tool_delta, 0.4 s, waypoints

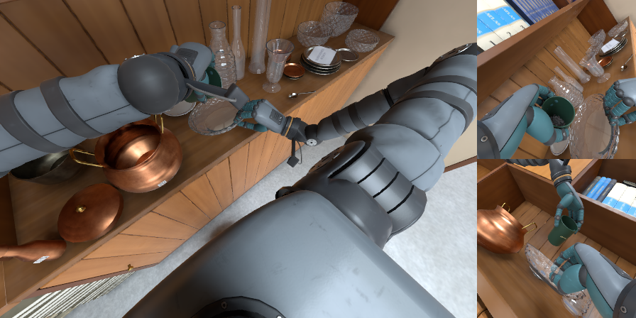R 3 389 346, -76 55 36, -53 -83 14, 0, tips 18 41 122, 21 58 124, 2 50 124, -13 52 122, -27 54 109. L -78 254 342, -4 89 45, -18 44 -88, 59, tips 15 -11 124, 21 -85 125, 3 -86 125, -13 -83 122, -28 -82 109. Camera 1283, 0 88 47, 100 0 0

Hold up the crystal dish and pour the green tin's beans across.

R499501500497499499500t499530484i499482492m503490494r500500500l500499500 L494456570501488520485t499466492i499517498m501514498r500506500
